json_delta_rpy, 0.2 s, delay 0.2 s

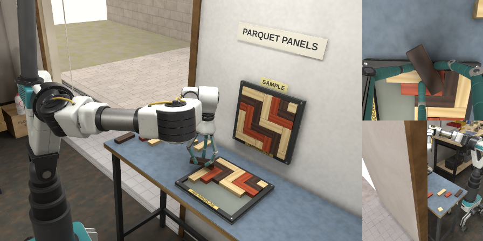R 559 -313 59, 0 1 -100, 95 -32 0, 40, tips 0 -24 199, 27 16 199, -21 10 199. Base. Camera -162 -1114 797, 53 71 -46, 81 -58 5

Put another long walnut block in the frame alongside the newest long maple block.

{"arm": {"position": {"x": -11.5, "y": -40.5, "z": -2.6}, "rotation": {"roll": -0.1, "pitch": -0.1, "yaw": -9.7}, "grip": 0.14}}
